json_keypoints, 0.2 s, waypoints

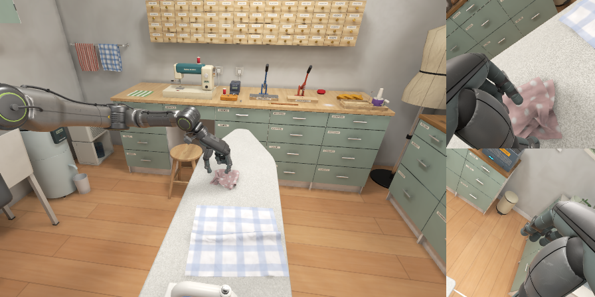R 709 44 1567, 0 0 -100, 100 0 0, 114, tips 18 -13 147, 25 124 148, 5 125 149, -15 125 145, -33 123 122. L 564 608 932, 0 0 -100, -100 -8 0, 33, tips 18 -20 148, 18 -91 149, 7 -52 88, -12 -48 79, -26 -47 71. Camera 686 -169 1469, -11 87 -48, 99 14 1
{"right": {"points": [709.5, 44.5, 1686.7, 642.1, 44.2, 1566.9, 776.3, 44.3, 1566.5], "thumb": [17.7, -12.7, 147.0], "index": [25.1, 124.1, 148.4], "middle": [4.7, 124.6, 149.1], "ring": [-14.9, 125.1, 144.7], "little": [-33.4, 122.9, 122.4]}, "left": {"points": [563.3, 608.6, 1051.7, 537.2, 606.3, 931.6, 590.3, 610.6, 931.8], "thumb": [17.5, -20.2, 148.1], "index": [17.8, -90.9, 149.0], "middle": [7.2, -51.8, 88.2], "ring": [-11.6, -47.8, 78.5], "little": [-25.8, -46.8, 70.6]}}

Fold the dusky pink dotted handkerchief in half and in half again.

{"right": {"points": [709.3, 44.7, 1686.8, 641.8, 44.4, 1567.0, 776.0, 44.4, 1566.6]}, "left": {"points": [561.0, 604.0, 1044.1, 533.7, 601.8, 924.1, 588.8, 605.7, 924.2], "thumb": [17.5, -18.6, 148.0], "index": [17.8, -91.2, 149.0], "middle": [7.2, -51.8, 88.1], "ring": [-11.6, -47.8, 78.7], "little": [-25.3, -46.8, 70.0]}}
